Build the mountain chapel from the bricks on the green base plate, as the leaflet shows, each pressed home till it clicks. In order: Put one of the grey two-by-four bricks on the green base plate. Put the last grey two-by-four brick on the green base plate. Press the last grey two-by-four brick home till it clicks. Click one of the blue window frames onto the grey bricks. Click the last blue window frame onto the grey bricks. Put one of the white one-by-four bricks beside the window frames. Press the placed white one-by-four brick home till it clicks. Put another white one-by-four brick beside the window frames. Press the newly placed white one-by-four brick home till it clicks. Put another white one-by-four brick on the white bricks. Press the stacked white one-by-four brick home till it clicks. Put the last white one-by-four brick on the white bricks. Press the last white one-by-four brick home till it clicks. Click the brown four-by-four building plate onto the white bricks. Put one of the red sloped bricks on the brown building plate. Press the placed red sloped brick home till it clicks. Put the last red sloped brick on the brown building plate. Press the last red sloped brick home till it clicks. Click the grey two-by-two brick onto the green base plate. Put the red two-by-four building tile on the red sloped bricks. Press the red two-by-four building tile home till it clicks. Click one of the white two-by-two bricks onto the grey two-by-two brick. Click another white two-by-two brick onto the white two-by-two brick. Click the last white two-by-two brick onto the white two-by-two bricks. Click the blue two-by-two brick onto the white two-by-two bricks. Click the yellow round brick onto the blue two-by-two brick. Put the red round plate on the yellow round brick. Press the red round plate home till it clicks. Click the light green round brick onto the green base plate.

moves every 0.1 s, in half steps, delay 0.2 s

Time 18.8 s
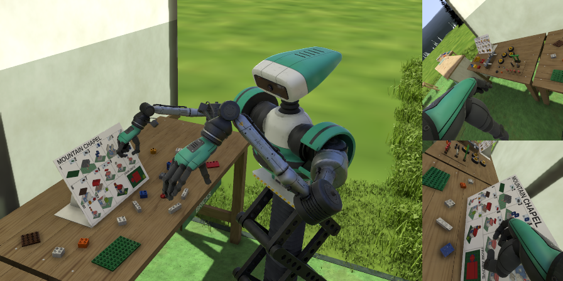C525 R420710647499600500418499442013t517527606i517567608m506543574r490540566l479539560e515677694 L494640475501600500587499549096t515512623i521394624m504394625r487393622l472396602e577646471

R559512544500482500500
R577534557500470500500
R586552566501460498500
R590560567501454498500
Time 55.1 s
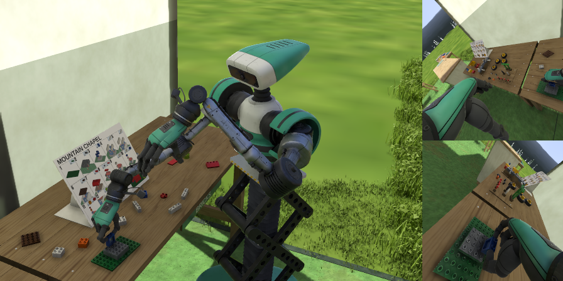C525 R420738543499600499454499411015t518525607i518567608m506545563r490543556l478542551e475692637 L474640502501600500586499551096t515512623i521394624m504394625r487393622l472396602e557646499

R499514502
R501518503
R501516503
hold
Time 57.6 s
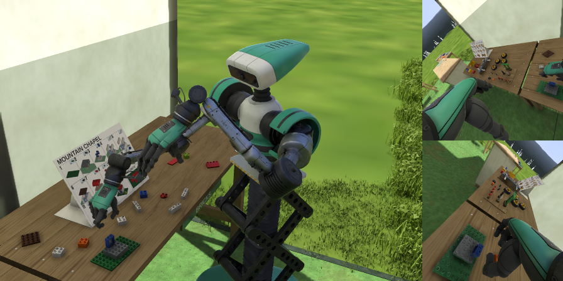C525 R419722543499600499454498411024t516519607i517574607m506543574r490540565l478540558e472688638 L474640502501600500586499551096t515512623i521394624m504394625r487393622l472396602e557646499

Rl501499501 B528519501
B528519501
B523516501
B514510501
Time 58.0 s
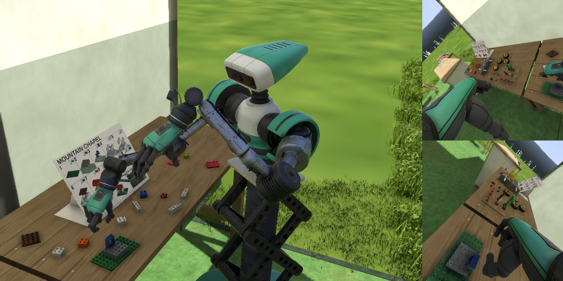C525 R416722535499600499454498411024t516519607i517574607m506543574r490540566l479539559e468688629 L470640494501600500586499551096t515512623i521394624m504394625r487393622l472396602e554646491

hold
hold
hold
hold
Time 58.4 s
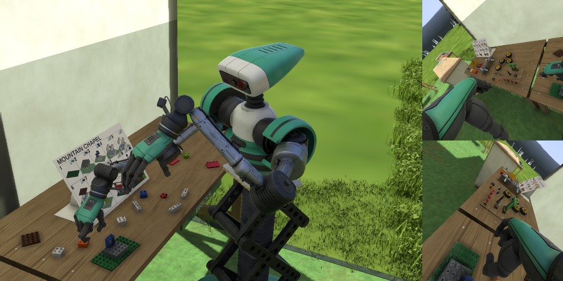C525 R412722526499600499454499411024t516519607i517574607m506543574r490540566l479539560e464688621 L466641484501600501586499551096t515512623i521394624m504394625r487393622l472396602e550646483

hold
hold
hold
hold
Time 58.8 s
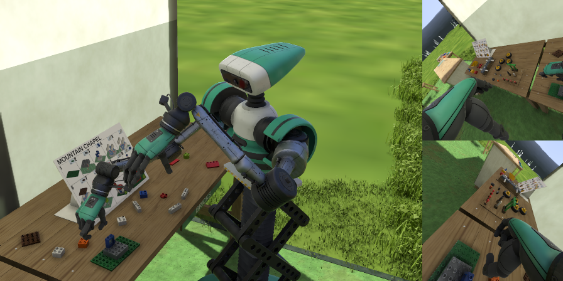C525 R412722527499600499454498411024t516519607i517574607m506543574r490540566l479539560e465688622 L467640486501600500586499551096t515512623i521394624m504394625r487393622l472396602e551646484

hold
hold
R505474513
R511450532
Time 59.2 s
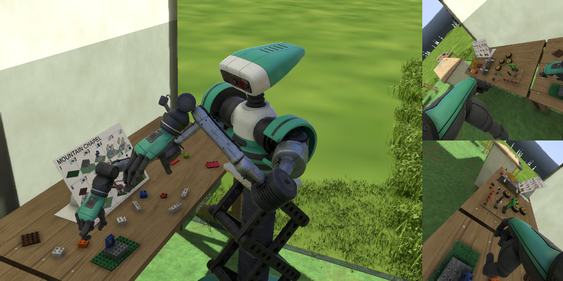C525 R412722527499600499454498411024t516519607i517574607m506543574r490540566l479539560e465688621 L467640486501600500586499551096t515512623i521394624m504394625r487393622l472396602e551646483

R521440568
R532452600
R540468621
R542482629
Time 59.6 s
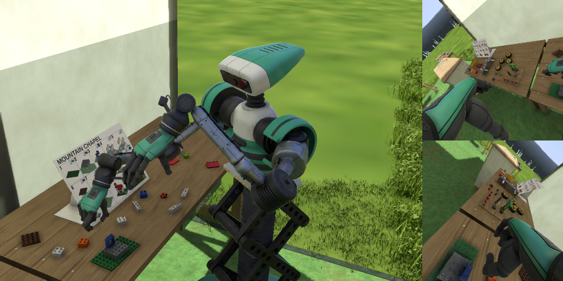C525 R415714533498600498454498411024t516519607i517574607m506543574r490540566l479539560e463690628 L467640486501600500586499551096t515512623i521394624m504394625r487393622l472396602e551646483

R542492629
R543496632
R543500632
R543500632
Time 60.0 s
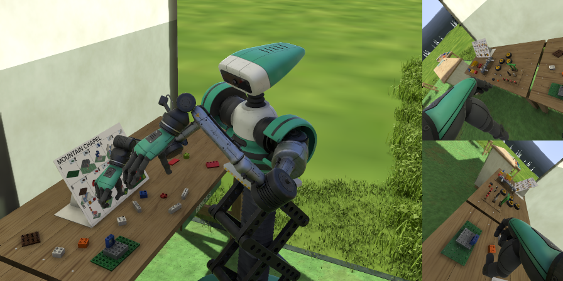C525 R422710555498600498454497411024t516519607i517574607m506543574r490540566l479539560e466697651 L467640486501600500586499551096t515512623i521394624m504394625r487393622l472396602e551646483

R543500632
R543500632
R542500629e574466624
R541500626e590472608
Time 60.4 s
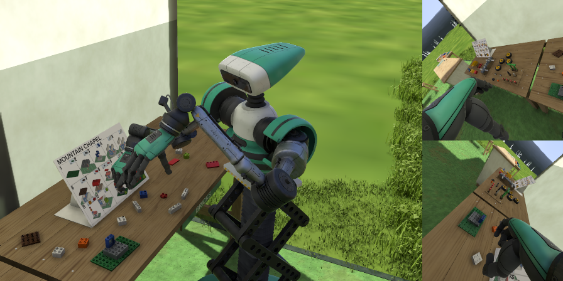C525 R430709582498600498454497411024t516519607i517574607m506543574r490540566l479539560e475697678 L467640486501600500586499551096t515512623i521394624m504394625r487393622l472396602e551646483

R540500625e611488584
R538500629e628504557
R534500634503502499500e636516532
R530502636503506499500
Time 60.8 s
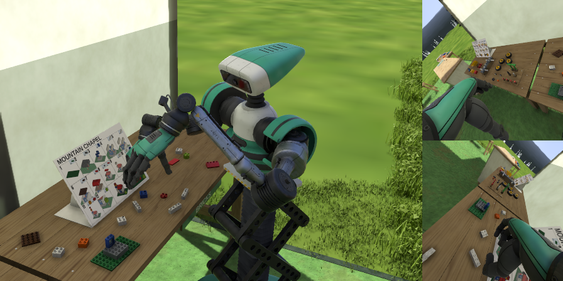C525 R440710611498600498454497411024t516519607i517574607m506543574r490540566l479539560e493692700 L467640486501600500586499551096t515512623i521394624m504394625r487393622l472396602e551647483

R525502638503520499500
R520500638501534498500
R513502639502546496500
R507502639504554497500
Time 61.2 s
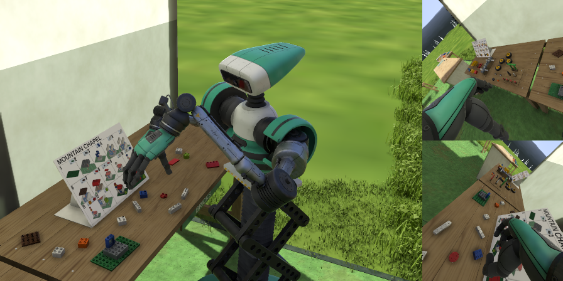C525 R446710638497600498449497414024t516519607i517574607m506543574r490540566l479539560e521696703 L467640486501600500586499551096t515512623i521394624m504394625r487393622l472396602e551646483

R495502640503560499500
R486500640503564499500
R474500638501566498500
R460502634501568498500
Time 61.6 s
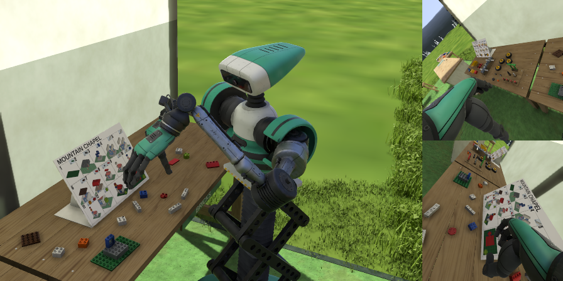C525 R448710662498600499425498434024t516519607i517574607m506543574r490540566l479539560e540697697 L467640486501600500586499551096t515512623i521394624m504394625r487393622l472396602e551646483

R444502626501570498500
R430500619502572501500
R413500607502574501500
R402502597502572501500
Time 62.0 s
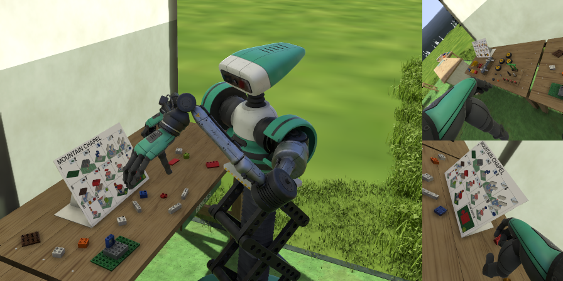C525 R443710689499600499404499474024t516519607i517574607m506543574r490540566l479539560e540698697 L467640486501600500586499551096t515512623i521394624m504394625r487393622l472396602e551646483

R393506589502572501500
R390512585502570501500
R391524583502568501500
R395538580502564501500e400470510
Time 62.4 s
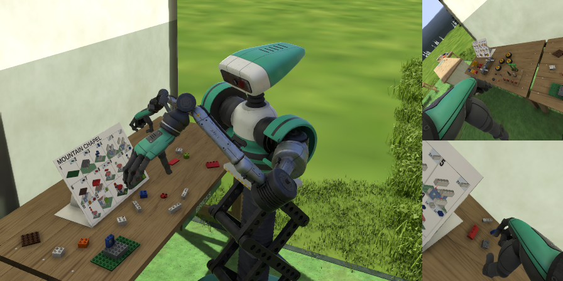C525 R422711713499600499404500529024t516519607i517574607m506543574r490540566l479539560e523697702 L467640486501600500586499551096t515512623i521394624m504394625r487393622l472396602e551646483

R405562572502560501500
R419582563504556502500
R443594546504546502500
R466592528504536502500
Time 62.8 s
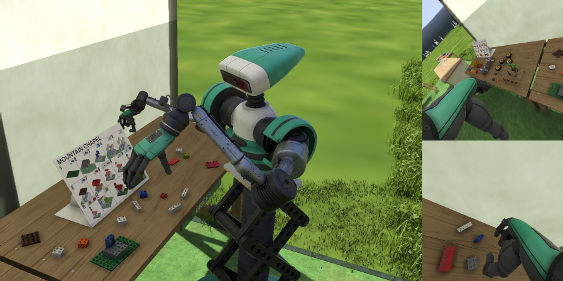C525 R401718728500600498426501567024t516519607i517574607m506543574r490540566l479539560e502691704 L467640486501600500586499551096t515512623i521394624m504394625r487393622l472396602e551647483

R485578513502522501500
R495556506502512501500
R501532503
hold
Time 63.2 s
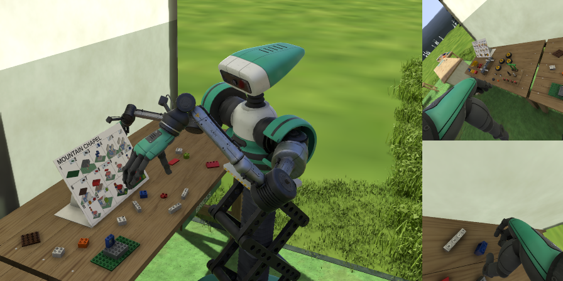C525 R393734735500600499444500583024t516519607i517574607m506543574r490540566l479539560e491691700 L467640486501600500586499551096t515512623i521394624m504394625r487393622l472396602e551646483

hold
hold
R498510499499500502500
R498522499
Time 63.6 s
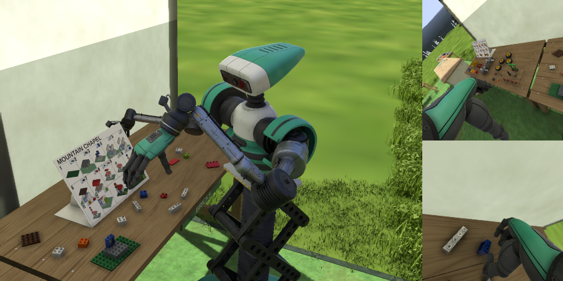C525 R393740735499600500447500585024t516519607i517574607m506543574r490540566l479539560e491692699 L467640486501600500586499551096t515512623i521394624m504394625r487393622l472396602e551646483

R500528500
R500526500
R500522500
R500516500t500502500i500498501
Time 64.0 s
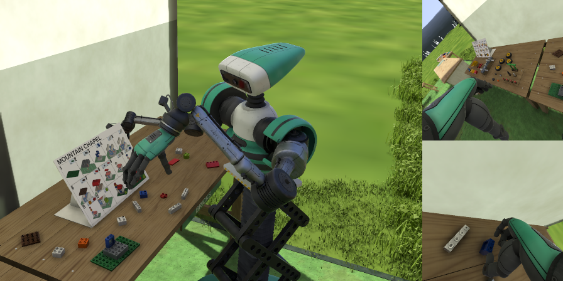C525 R392744735499600499447500585024t516519607i517574607m506543574r490540566l479539560e491693698 L467640486501600500586499551096t515512623i521394624m504394625r487393622l472396602e551646483

R500510500t501508500i500492501
Rt501506500i500499500
R500502500t501506498i501494497m500500498r500500498l500501498
Rt500498499i501497498m500501500r500500499l500500499
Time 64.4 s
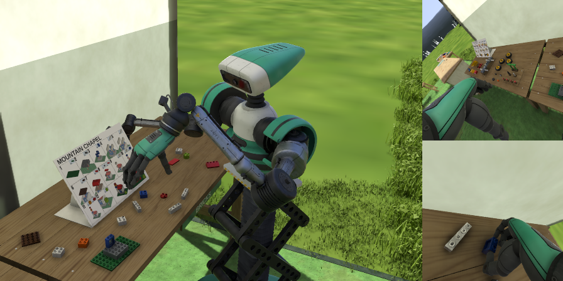C525 R392747735499600499447500585020t517522607i517571608m506543574r490540566l479539560e490693697 L467640486501600500586499551096t515512623i521394624m504394625r487393622l472396602e551646483

Rt500503498i501491497m500500498r500500498l500500498
Rt500510497i502488496m500500497r500500497l500500497
Rt501514496i502488496l501500497
Rt501514495i502486495m500500497r500500497
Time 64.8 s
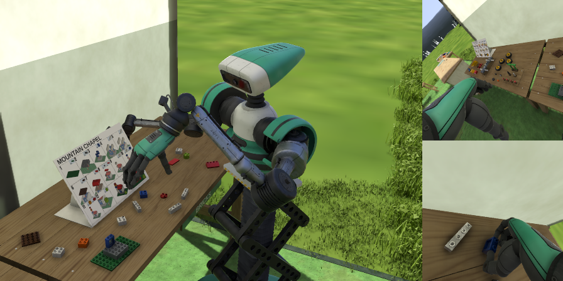C525 R392748735499600499447500585016t517524606i517567606m506544573r490540565l479539558e490694697 L467640486501600500586499551096t515512623i521394624m504394625r487393622l472396602e551646483

Rt501515495m500500497r500500497l501501498
Ri503485493m500500497l500501498
R503494499m500500497r500500497l500500498
R508470497500498500500m500500497r500501497l500500498
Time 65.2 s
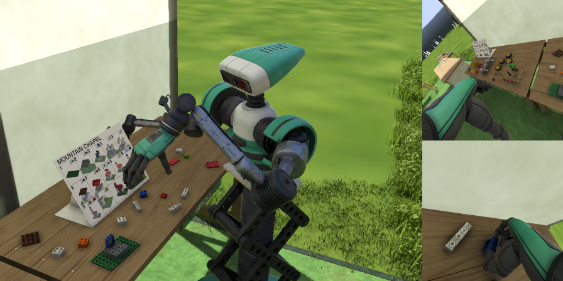C525 R392748735499600499447500585015t517525606i517567608m506544569r490540561l479539555e490694697 L467640486501600500586499551096t515512623i521394624m504394625r487393622l472396602e551646483

R518446491500492500500
R550438475500478500500m500500497l500501498e572502530
R587448457500462500500m500501498r499501499
R614466448500450500500
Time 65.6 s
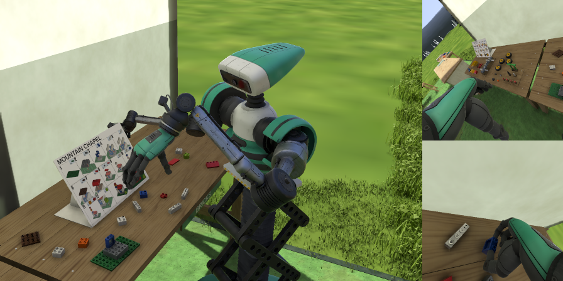C525 R395741734498600499444500583015t517525607i518567608m506544565r490541558l479540552e493693699 L467640486501600500586499551096t515512623i521394624m504394625r487393622l472396602e551646483

R623480446498442499500
R625492442498436499500t502515494m500501499r500501499l500501500
R623496442498430499500
R621500436498428499500e638462495
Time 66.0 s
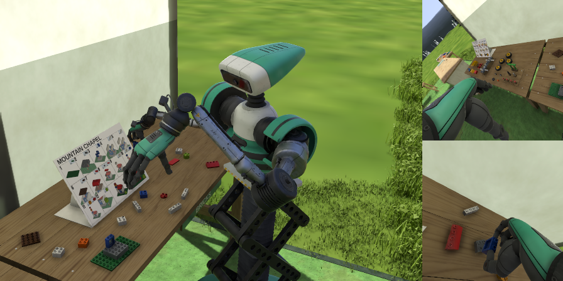C525 R417734723498600500418499558016t517525607i518567608m506545563r490541557l478541551e519696702 L467640486501600500586499551096t515512623i521394624m504394625r487393622l472396602e551646483

R615500431498426499500e622466481
R601500418498426499500e597488460
R588500405498426499500e574502451
R571502390498426499500e553492468
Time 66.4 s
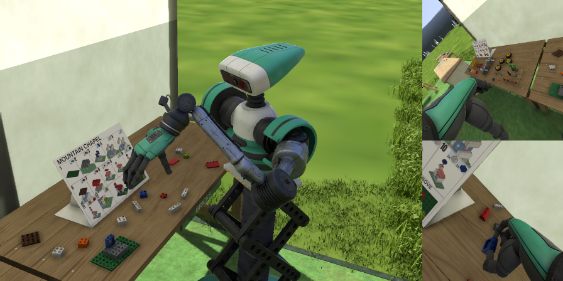C525 R441734710499600500401499511016t518525607i518567608m506545562r490542556l478542551e547691700 L467640486501600500586499551096t515512623i521394624m504394625r487393622l472396602e551646483

R556502378498424499500
R540502371498426499500
R529502365498428499500e490492515
R516502361496432498500e467524504
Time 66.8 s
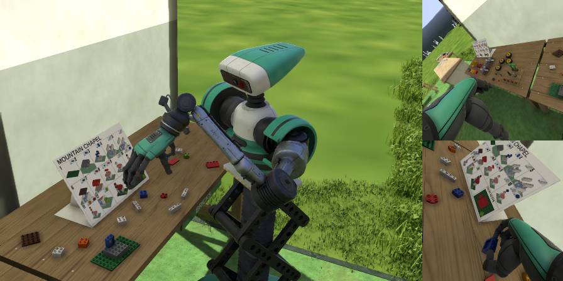C525 R455734687498600501408499460016t518525607i518567608m506545562r490542556l478542551e559690693 L467640486501600500586499551096t515512623i521394624m504394625r487393622l472396602e551646483

R505500360496436498500e446534510
R496500361498442499500e425530522
R491502362498450499500e408526529
R483500363498466499500
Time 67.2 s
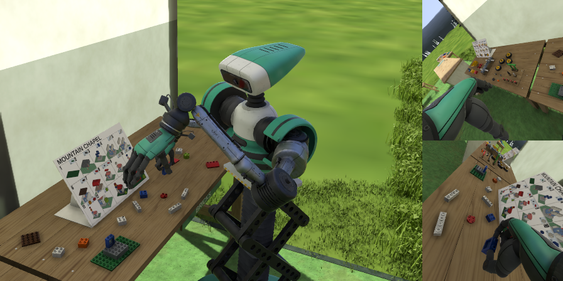C525 R457734659499600500436499423016t518525607i518567608m506545562r490542556l478542551e554692695 L467640486501600500586499551096t515512623i521394624m504394625r487393622l472396602e551646483

R478500361498482499500e391532510
R474498361
R471498362
R468498363
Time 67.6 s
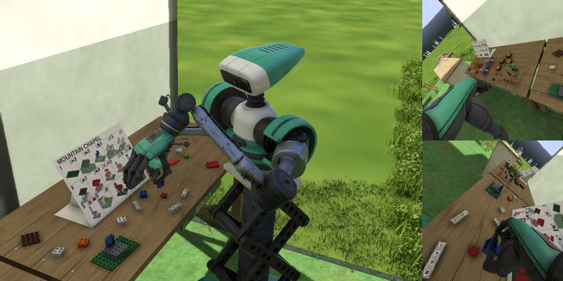C525 R454734631500600500453500412016t518525607i518567608m506545562r490542556l478542551e535697699 L467640486501600500586499551096t515512623i521394624m504394625r487393622l472396602e551646483

R467500365e393550427
R465500366e405548408
R466500364e415542395
R466498364e424532386
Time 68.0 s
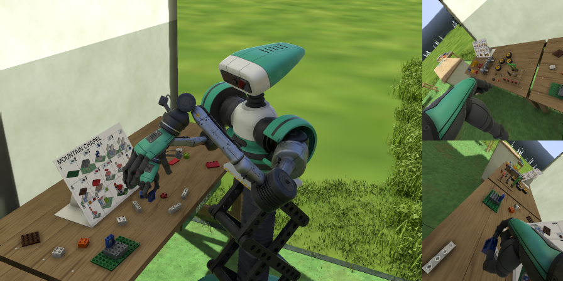C525 R447734604500600499453500412016t518525607i518567608m506545562r490542556l478542551e511707691 L467640486501600500586499551096t515512623i521394624m504394625r487393622l472396602e551646483

R466498364e433524381
R466498364e441512378
R466500364e450500378
R466500364
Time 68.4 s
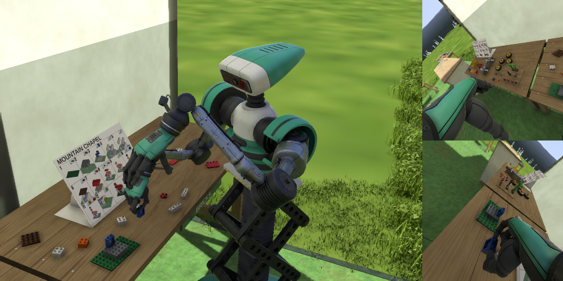C525 R441733580500600499453499412016t518525607i518567608m506545562r490542556l478542551e495714668 L467640486501600500586499551096t515512623i521394624m504394625r487393622l472396602e551646483

R466500366
R470502377e446466410
R477506396e439456438
R482520436e457468469
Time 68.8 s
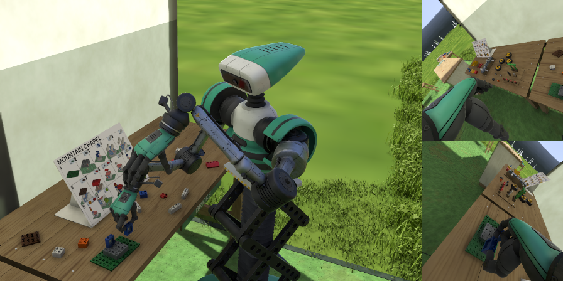C525 R434733549501600499454500411016t518525607i518567608m506546562r490542556l478542551e485712644 L467640486501600500586499551096t515512623i521394624m504394625r487393622l472396602e551646483

R490528471499500502500e480482490
R495522491e492494503
hold
R500502500
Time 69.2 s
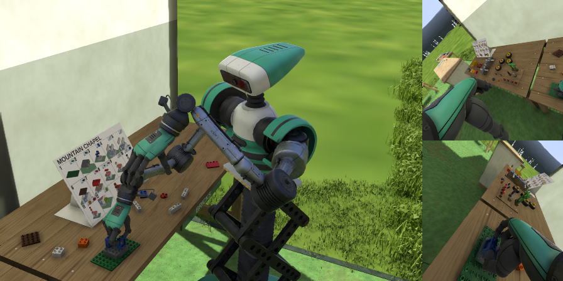C525 R431738538500600499454500411016t518525607i518567608m506546562r490542556l478542551e477706635 L467640486501600500586499551096t515512623i521394624m504394625r487393622l472396602e551646483

R500500500
hold
R496500500
R496500500501498503500
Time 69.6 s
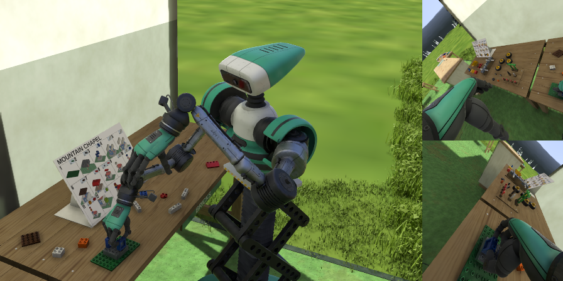C525 R431738538500600499454499411016t518525607i518567608m506546562r490542556l478542551e476705636 L467640486501600500586499551096t515512623i521394624m504394625r487393622l472396602e551646483

R496502500
R499504502
R500508500
R500508500
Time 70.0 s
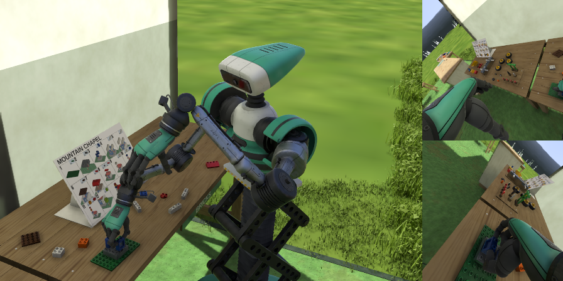C525 R430738538499600499454499411016t518525607i518567608m506546562r490542556l478542551e476705635 L467640486501600500586499551096t515512623i521394624m504394625r487393622l472396602e551646483

R500510500
R501512503
R501518503
R501516503
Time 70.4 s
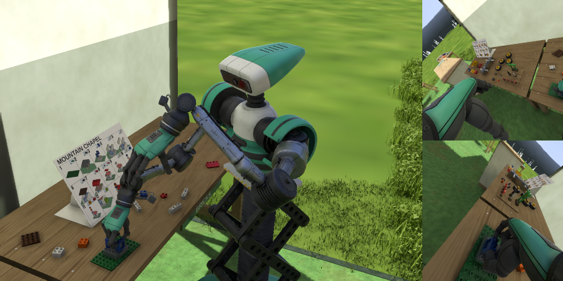C525 R430740538499600499454499411016t518525606i518567608m506546562r490542556l478542551e476705635 L467640486501600500586499551096t515512623i521394624m504394625r487393622l472396602e551646483

R501512503
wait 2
R499502502t500508497i501492497
R499496502t499500500i500499500
R500494500t500499500i500501500
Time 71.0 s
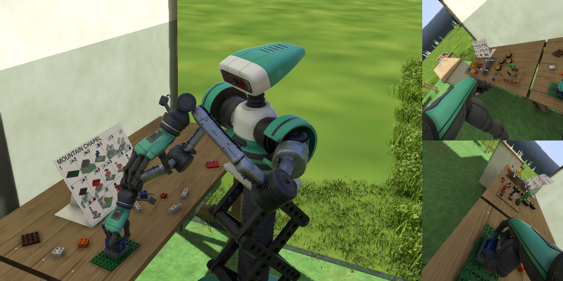C525 R430741538498600499455498411016t518525607i518567608m506546562r490542556l478542551e477706636 L467640486501600500586499551096t515512623i521394624m504394625r487393622l472396602e551646483

R500490500t500498500i500502500
R501468503500498500500t500497500i500502500
R505442509500494500500t500497500i500502500
R520424532500482500500i499503500m500499502r500499501l500499501
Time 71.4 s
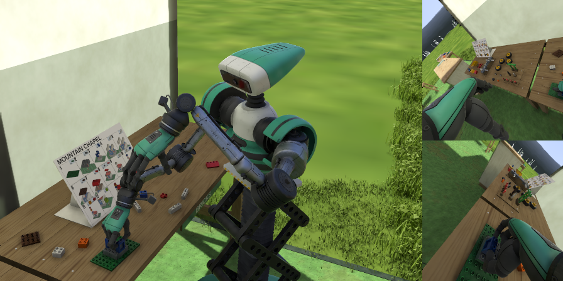C525 R430740538499600500454499411018t518524607i518569608m506546562r490542556l478542551e476705636 L467640486501600500586499551096t515512623i521394624m504394625r487393622l472396602e551646483

R536422559500470500500t499504500i499497500m500498512r500498510l501497508
R551436589500456500500t499503499i500497499
R562454607501448498500t499507498i501493498m500500506r500500505l501499505
R568474617501440498500t500503500i500498500m500500502r500500502l500500502
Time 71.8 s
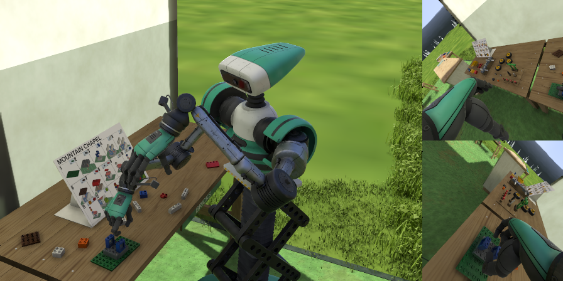C525 R432729542498600499462499408022t518521607i517571608m506545564r490541557l478541552e474704641 L467640486501600500586499551096t515512623i521394624m504394625r487393622l472396602e551646483

R570486618501436498500t500503499i500496499m500500499r500500499
R570494618501434498500t500498501i500501501m500500501r500500501
R570500618502434496500t500500499i500498500
R570510618502434496500t500500501i500502501e528476595
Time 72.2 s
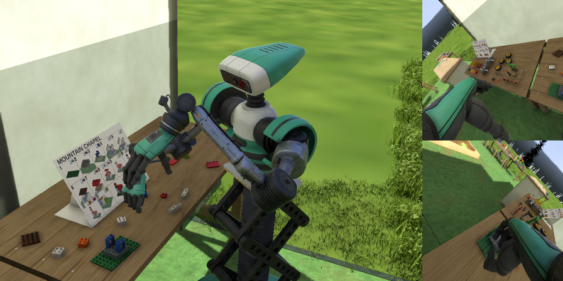C525 R447720566497600498504498400012t517527606i517566607m506543573r490540565l479539559e474703663 L467640486501600500586499551096t515512623i521394624m504394625r487393622l472396602e551646483

R571520616502436496500m500500501e534472592
R568536612502438496500e538468587
R563552605503442499500e540464579
R549574583501452498500
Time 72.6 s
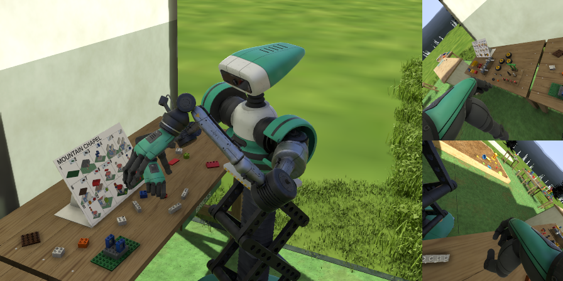C525 R461722589498600498547499412012t517527606i518566608m506543574r490540566l479539559e480698683 L467640486501600500586499551096t515512623i521394624m504394625r487393622l472396602e551646483

R536586559501462498500
R519580534501474498500
R508560515503486499500
R501532503
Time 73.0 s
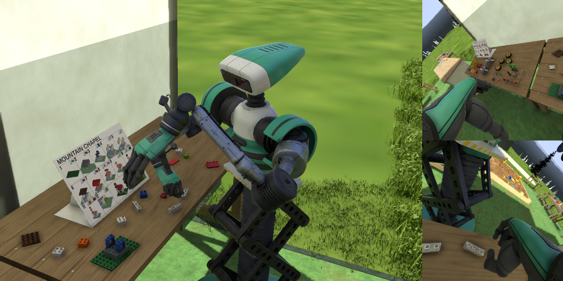C525 R471733605499600498572499431013t517527607i518567608m506543574r490540566l479539559e488693695 L467640486501600500586499551096t515512623i521394624m504394625r487393622l472396602e551646483

R500512500
hold
hold
R500510500
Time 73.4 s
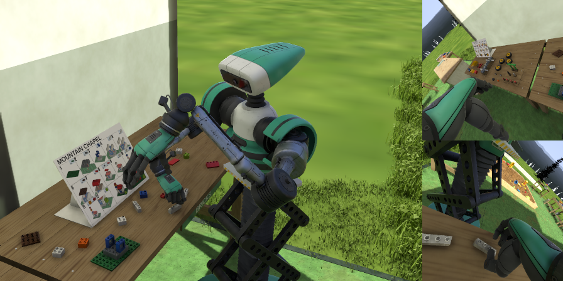C525 R472744608499600499578500438013t517527607i518567608m506543574r490540566l479539559e489694695 L467640486501600500586499551096t515512623i521394624m504394625r487393622l472396602e551646483

R500520500
R500526500
R500526500
R500522500
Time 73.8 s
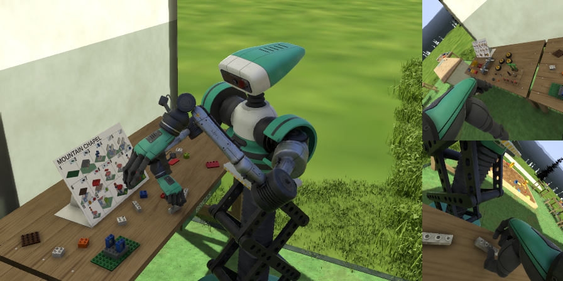C525 R472746608499600499578500438013t517527607i518567608m506543574r490540566l479539559e489695695 L467640486501600500586499551096t515512623i521394624m504394625r487393622l472396602e551646483

R500516500t500503500i500497500
R500508500t500505500i500495500
R500504500i500495500
R500502500i500495500
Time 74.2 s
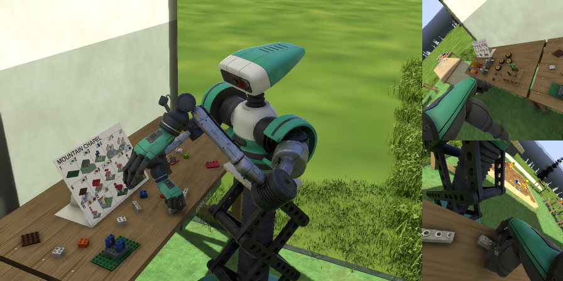C525 R472751608499600499578500438010t517529607i518565608m506543574r490540566l479539559e490696694 L467640486501600500586499551096t515512623i521394624m504394625r487393622l472396602e551646483

Ri501495500
Rt501501500i501495500
Rt500498499i500499499
Rt500502498i500497498m500500498r500500499l500501499
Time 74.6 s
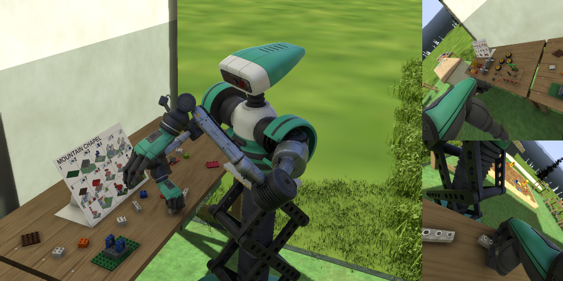C525 R472751608499600499578500438004t517532607i518560608m506543574r490540566l479539559e490696694 L467640486501600500586499551096t515512623i521394624m504394625r487393622l472396602e551646483

Rt501506496i501495496m500500497r500500497l501500497
Rt501507497i501494497m500500497l501501497
Rt501507497i502492496m500500497r500500497
R500496500m500500497r500500497l501500498
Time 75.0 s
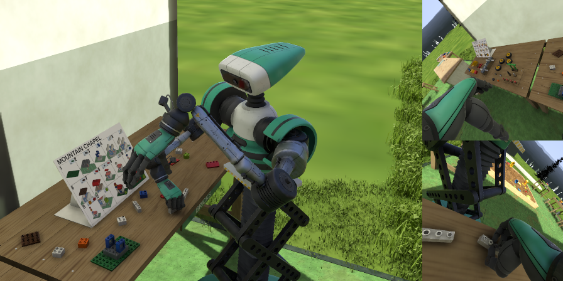C525 R472751608499600499578500438004t518533606i518559608m506543572r490540564l479539558e490696694 L467640486501600500586499551096t515512623i521394624m504394625r487393622l472396602e551646483

R500472500500502500500t500507497m500500497l500500498
R499444497500508500500m500500497r500500497l500500498
R495414491500526500500
R488396483500546500500m500500497r500501497l500501498e501480521
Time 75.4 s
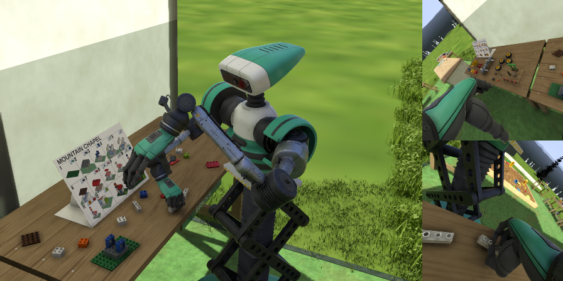C525 R472749608499600499578500437003t518533606i519559608m506544569r490540561l479540555e490695694 L467640486501600500586499551096t515512623i521394624m504394625r487393622l472396602e551646483

R481392471500560500500
R472400458500568500500m500500497r500501498l500501498
R462416444500570500500
R456432435500572500500
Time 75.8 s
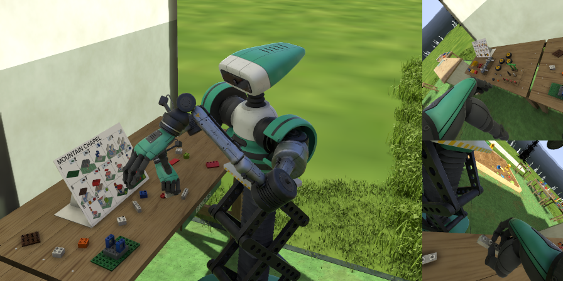C525 R469727604499600499553500415003t518533606i519559608m506544565r490541558l479541553e489692698 L467640486501600500586499551096t515512623i521394624m504394625r487393622l472396602e551646483

R450446427498572499500m500501499r499501499l500501499
R447458421498572499500
R442470412500570500500e459538405
R437480405500570500500e459538387
